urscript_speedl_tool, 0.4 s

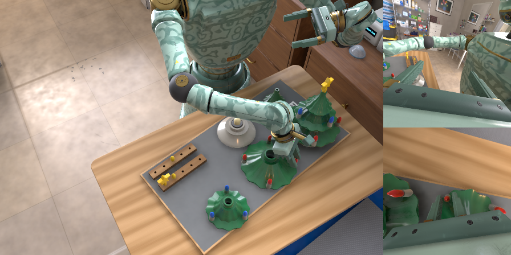R 279 1064 596, 38 90 -20, -47 0 -88, 24. L 272 807 914, -99 16 -7, -7 -3 100, 110. Base. Camera 1115, -4 82 57, 100 5 0

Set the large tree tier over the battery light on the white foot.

speedl(in_tool([0.021, 0.011, -0.110, -0.10, 0.01, 0.20]), a=5) # right
rq_move(107) # right
speedl(in_tool([0.000, 0.000, 0.000, 0.00, 0.00, 0.00]), a=5) # left
rq_move(0) # left
set_base([0.000, 0.000, 0.000])
